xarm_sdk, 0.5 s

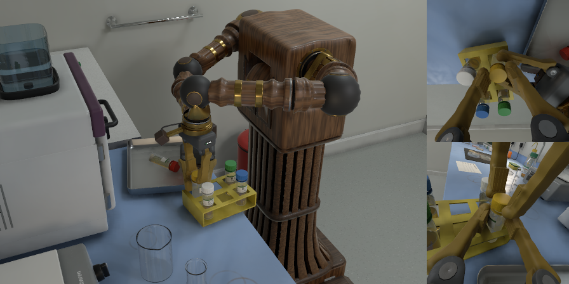R 490 359 63, 37 91 -18, 92 -38 0, 25. L 493 365 99, 1 0 -100, 22 -97 0, 26. Camera 833 1235 763, -34 -78 -53, -92 40 1
right.set_servo_cartesian([489.9, 359.2, 63.1, 179.5, -79.9, 68.1])
right.set_gripper_position(213)
left.set_servo_cartesian([492.9, 365.0, 99.3, 180.0, -0.6, 12.9])
left.set_gripper_position(220)

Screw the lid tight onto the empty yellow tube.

right.set_servo_cartesian([489.8, 359.9, 62.9, 180.6, -79.9, 67.6])
right.set_gripper_position(9)
left.set_servo_cartesian([491.8, 364.5, 96.5, 179.6, -0.4, 6.9])
left.set_gripper_position(9)
